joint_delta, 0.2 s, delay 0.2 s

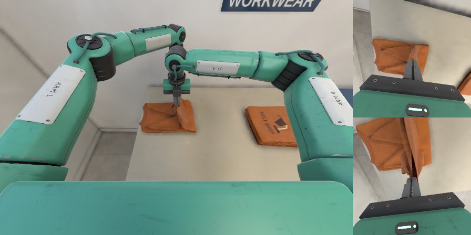R joints 93 19 -91 101 -87 90 -99, 533 -2 252, -1 -1 -100, 1 -100 1, 3. L joints 99 1 -107 45 109 -84 42, 760 2 255, 0 -1 -100, 0 -100 1, 3. Torso joints 682. Base. Head 0 53. Camera 132 0 664, 60 0 -80, 0 -100 0

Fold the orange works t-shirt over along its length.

R475456481472468477511498 L482541487542488532498499 E500500
